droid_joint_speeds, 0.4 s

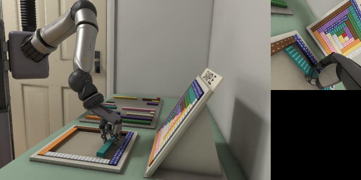R joints 134 38 -66 104 -66 40 54, 237 -601 26, -5 -6 -100, 77 -64 0, 8, tips 13 24 105, 13 52 106, 5 38 53, -8 36 47. Torso joints 720. Base. Camera 18 -1165 302, 46 87 -19, 89 -46 3

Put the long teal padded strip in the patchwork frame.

[0.04, 0.13, -0.01, -0.08, -0.10, 0.10, 0.09, 1.00, -0.002, -0.020, 0.004, -0.004, 0.020, 0.005, 0.000, 0.000, 0.000, 0.000, 0.000, 0.000, 0.000, 0.000, 0.000, 0.000]
